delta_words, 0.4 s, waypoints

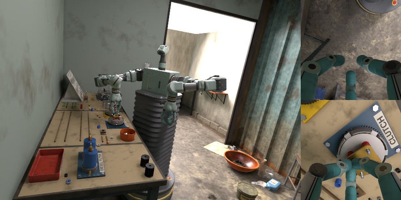R -219 453 1315, 0 100 0, 68 0 -73, 0, tips 0 -6 144, 8 4 145, -7 4 145. L 171 423 1146, -1 100 0, 29 0 96, 24, tips 0 20 147, 17 -10 147, -17 -10 147. Base. Camera 550, 3 24 97, 99 -13 0

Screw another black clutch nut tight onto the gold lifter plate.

R up 2 away 1 cw 2 open 19t500488503i508505502m492505502 L right 0 tipaway 0 open 1t500500500i500500500m500500500 B500500500
